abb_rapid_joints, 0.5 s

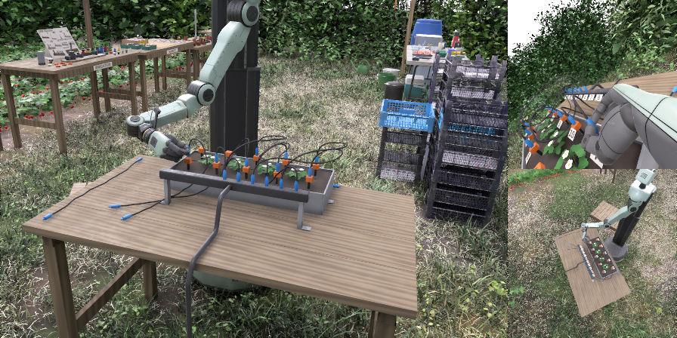R joints 59 30 51 71 -99 -27, 521 -286 910, 12 92 -38, 99 -12 2, 0, tips 26 43 129, 25 66 130, 8 54 76, -13 52 68. Torso joints 685. Base. Camera 2140 -416 1507, -90 21 -38, 22 98 3
MoveAbsJ [59.2,30.4,50.7,71.0,-99.3,-27.5], vmax, fine, tool0;
g_MoveTo 0.0;
Set_thumb [26.1,42.7,128.7];
Set_index [24.8,66.0,130.3];
Set_middle [8.1,53.9,76.1];
Set_ring [-13.4,52.1,67.8];
Set_torso [684.5];
Set_base [0.0,0.0,0.0];

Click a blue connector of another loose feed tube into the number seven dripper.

MoveAbsJ [59.3,30.7,49.2,71.3,-99.1,-28.3], vmax, fine, tool0;
Set_thumb [26.7,65.2,116.2];
Set_index [30.6,44.3,113.8];
Set_middle [8.1,54.0,76.5];
Set_ring [-13.4,51.9,68.1];
